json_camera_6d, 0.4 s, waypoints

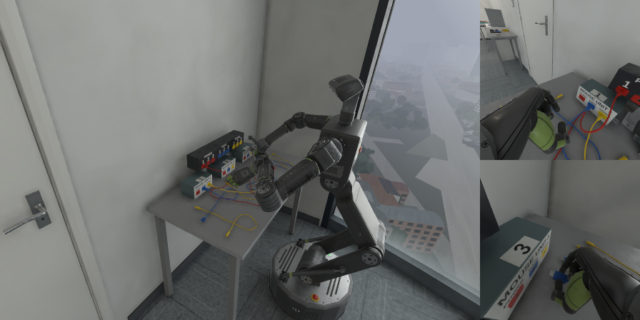R 113 -17 1852, -40 70 59, 50 -38 78, 5, tips 18 32 106, 18 60 108, 7 44 66, -10 41 59, -21 40 53. L -44 110 1327, -45 43 78, 77 -25 58, 11, tips 18 -28 107, 18 -66 108, 7 -43 74, -10 -40 66, -21 -39 60. Base. Camera 1609, 5 -89 -46
{"right": {"position": [0.113, -0.017, 1.852], "rotation": [-0.768, -0.609, 0.199, 0.501, -0.377, 0.779], "gripper": 0.005, "thumb": [0.018, 0.032, 0.106], "index": [0.018, 0.060, 0.108], "middle": [0.007, 0.044, 0.066], "ring": [-0.010, 0.041, 0.059], "little": [-0.021, 0.040, 0.053]}, "left": {"position": [-0.044, 0.110, 1.327], "rotation": [-0.449, -0.867, 0.217, 0.773, -0.255, 0.581], "gripper": 0.011, "thumb": [0.018, -0.028, 0.107], "index": [0.018, -0.066, 0.108], "middle": [0.007, -0.043, 0.074], "ring": [-0.010, -0.040, 0.066], "little": [-0.021, -0.039, 0.060]}, "base": [0.000, 0.000, 0.000]}

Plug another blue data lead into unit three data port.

{"right": {"position": [0.104, -0.013, 1.859], "rotation": [-0.765, -0.612, 0.203, 0.506, -0.374, 0.777], "gripper": 0.001, "thumb": [0.018, 0.034, 0.105], "index": [0.019, 0.057, 0.106], "middle": [0.007, 0.045, 0.064], "ring": [-0.011, 0.042, 0.057], "little": [-0.021, 0.040, 0.053]}, "left": {"position": [-0.044, 0.110, 1.327], "rotation": [-0.448, -0.867, 0.218, 0.773, -0.254, 0.581], "gripper": 0.011, "thumb": [0.018, -0.028, 0.107], "index": [0.017, -0.065, 0.107], "middle": [0.007, -0.043, 0.074], "ring": [-0.010, -0.040, 0.065], "little": [-0.021, -0.039, 0.059]}, "base": [0.000, 0.000, 0.000]}
